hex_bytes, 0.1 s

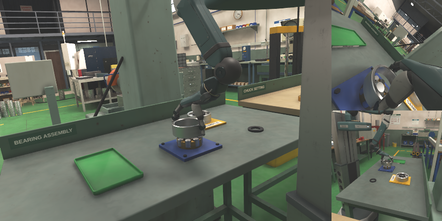R 59 239 741, -11 99 12, -67 -17 72, 96, tips 15 -10 123, 22 114 119, 4 112 123. Base. Camera 318, -2 23 97, 100 9 0

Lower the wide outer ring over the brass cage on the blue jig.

7FF7FA80E800800800093800800800800800800800800800800800800
